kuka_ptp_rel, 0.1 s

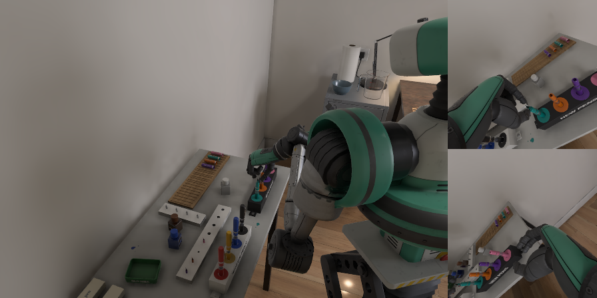R joints 65 15 -79 36 140 -52 4, 584 25 104, -45 84 -30, 86 32 -40, 27, tips 15 26 124, 24 68 125, 6 67 125, -10 40 66, -22 39 60. L joints 5 12 -19 127 -31 -108 60, 408 239 138, 5 8 -100, -59 -80 -10, 4, tips 15 -33 124, 16 -61 125, 7 -44 74, -10 -40 66, -21 -39 59. Torso joints 294. Base. Camera -469 573 840, 82 -20 -54, -24 -97 0

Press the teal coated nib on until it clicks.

R: PTP_REL {A1 0.00, A2 -0.03, A3 0.01, A4 -0.06, A5 0.01, A6 -0.03, A7 -0.02}
R: GRIP(27.0)
L: PTP_REL {A1 0.02, A2 1.00, A3 1.62, A4 1.04, A5 3.72, A6 0.95, A7 -3.61}
L: GRIP(4.7)
